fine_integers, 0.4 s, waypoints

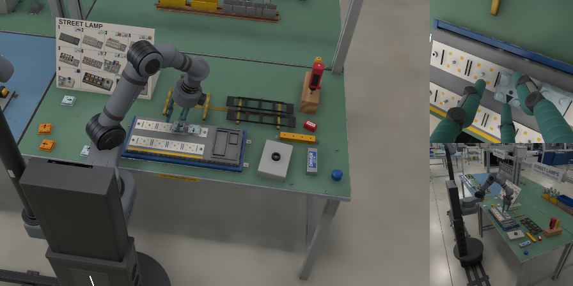R 468 -165 84, -1 28 -96, 87 -48 -14, 47. Base. Camera -782 -449 1453, 65 6 -76, 14 -99 3
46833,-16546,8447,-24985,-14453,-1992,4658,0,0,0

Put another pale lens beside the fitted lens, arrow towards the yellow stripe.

46652,-16449,10052,-25083,-14566,-2233,6372,0,1,0
